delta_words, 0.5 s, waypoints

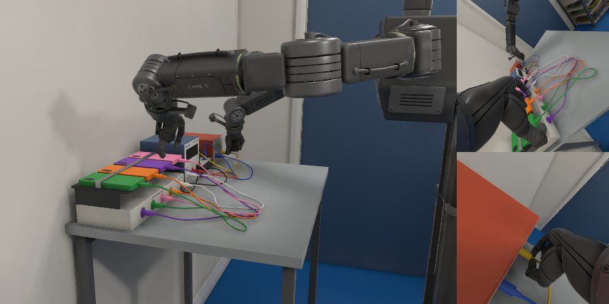R 2 412 1620, -22 97 -11, 29 18 94, 0, tips 13 32 90, 16 45 92, 5 38 53, -9 35 47, -18 35 42. L -128 232 939, -18 98 12, -29 6 -96, 38, tips 13 -4 96, 13 -74 97, 5 -37 62, -8 -34 55, -18 -33 50. Base. Camera 1255, 0 24 97, 100 -1 0

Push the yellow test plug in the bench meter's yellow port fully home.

R right 1 tipaway 0 open 6t502494501i499508500m500498508r500499507l500499504 L left 2 down 2 tipaway 0 open 1t500500500i500500500m500500500r500500500l500500500 B500500501
